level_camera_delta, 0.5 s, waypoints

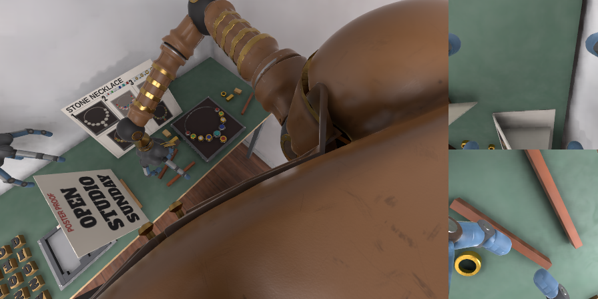R -279 754 251, 8 99 -9, -50 -4 -86, 44, tips 0 -32 163, 143 0 161, 0 32 162, -146 0 158. L -757 643 239, 15 98 14, -99 13 10, 190, tips 0 105 179, 105 0 179, 0 -105 179, -105 0 179. Base. Camera 810, 0 92 40, 100 0 0

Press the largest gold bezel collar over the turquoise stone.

R475505532503464507501t500500500i503500497m500501500r500500500 L500500500500500500499t500500500i500500501m500500501r500500501 B500500500
